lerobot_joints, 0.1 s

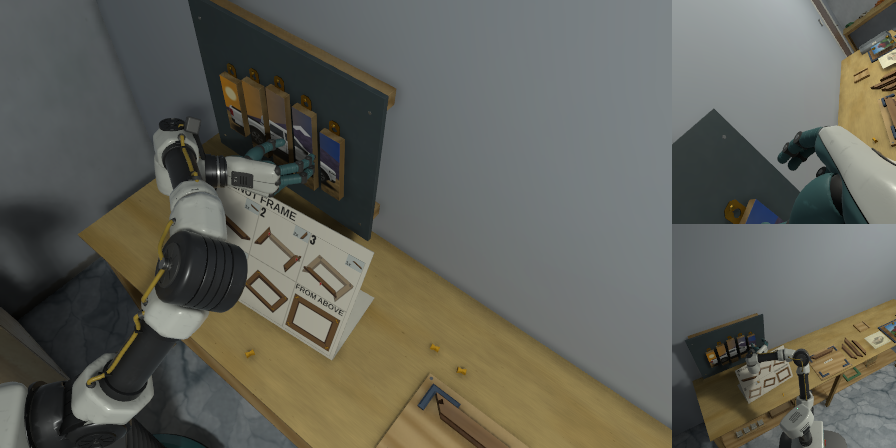R joints 6 139 101 -121 100 6, 413 -595 409, 53 -82 -22, -84 -54 3, 64, tips 15 8 124, 24 86 125, 7 87 125, -10 40 66, -21 39 59. Torso joints 194. Base. Camera -264 -474 1122, 56 -17 -81, -27 -96 2
{"j1.pos": 6.4, "j2.pos": 138.7, "j3.pos": 100.9, "j4.pos": -121.1, "j5.pos": 99.9, "j6.pos": 5.5, "grip.pos": 66, "thumb_x.pos": 15.0, "thumb_y.pos": 7.5, "thumb_z.pos": 124.2, "index_x.pos": 23.9, "index_y.pos": 85.8, "index_z.pos": 125.2, "middle_x.pos": 6.7, "middle_y.pos": 86.5, "middle_z.pos": 125.4, "ring_x.pos": -9.8, "ring_y.pos": 40.4, "ring_z.pos": 65.6, "little_x.pos": -21.2, "little_y.pos": 38.6, "little_z.pos": 59.1, "t1.pos": 193.7, "forward.pos": 0.0, "left.pos": 0.0, "turn_left.pos": 0.0}

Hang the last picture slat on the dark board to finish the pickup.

{"done": true}
